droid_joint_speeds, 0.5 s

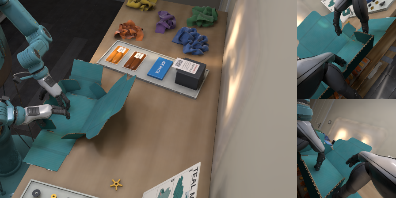R joints 1 12 -11 124 32 -56 -4, 443 -100 934, 27 39 -88, 84 35 42, 90, tips 14 -6 124, 22 98 125, 4 98 125. L joints 31 14 -60 117 5 -98 53, 374 15 883, -10 2 -99, -98 17 10, 96, tips 15 12 123, 21 -106 124, 4 -106 125. Torso joints 356. Base. Camera 905 -796 1883, -11 69 -72, 97 23 7

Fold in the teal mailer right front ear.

[0.04, 0.02, -0.14, -0.01, -0.13, 0.04, 0.15, 0.10, 0.004, 0.002, -0.002, 0.000, 0.000, 0.000, 0.000, 0.000, 0.000, 0.00, 0.00, 0.00, 0.00, 0.00, 0.00, 0.00, 0.08, 0.000, 0.000, 0.000, 0.000, 0.000, 0.000, 0.000, 0.000, 0.000, 0.000, 0.000, 0.000, 0.000]
